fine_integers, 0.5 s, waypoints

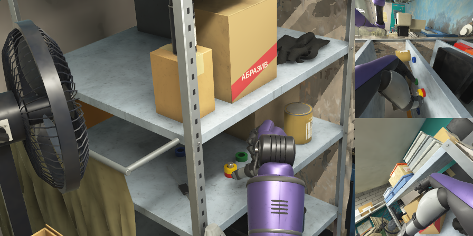R 470 -1 580, 18 98 -2, 89 -15 43, 168, tips 26 -18 216, 37 182 218, 7 183 219, -22 184 213, -49 181 180. L 679 218 61, 76 -14 -64, 19 98 2, 39, tips 26 -36 218, 27 -127 220, 11 -76 130, -17 -70 115, -37 -69 104. Camera -22 1513 1040, 52 -71 -47, -83 -55 -8
46962,-77,58047,-11401,-14932,-16344,16800,2617,-1849,21619,3687,18234,21832,694,18310,21929,-2192,18380,21282,-4908,18072,18003,67860,21786,6077,2289,22528,-864,3913,2583,-3649,21755,2659,-12733,21982,1093,-7630,12995,-1728,-7025,11548,-3724,-6857,10404

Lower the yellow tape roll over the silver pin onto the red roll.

46941,-43,58042,-11419,-14927,-16357,16800,2613,-1849,21619,3689,18233,21832,691,18310,21930,-2195,18379,21282,-4910,18071,18004,62354,23939,7494,2057,22613,-945,3905,2602,-3635,21752,2639,-12745,21977,1046,-7583,12975,-1732,-7022,11547,-3670,-6866,10420
